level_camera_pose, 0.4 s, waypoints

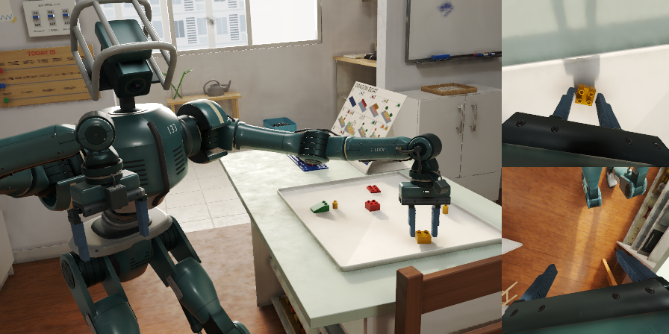R -275 376 776, 0 100 0, 72 0 70, 110. L 386 529 1038, -2 99 -12, -99 0 13, 40. Base. Camera 558, -2 31 95, 100 7 0
R431594444500600500572500570110 L596632509498599488401500513040 B500500500

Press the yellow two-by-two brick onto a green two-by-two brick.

L596634509498599489401500513040
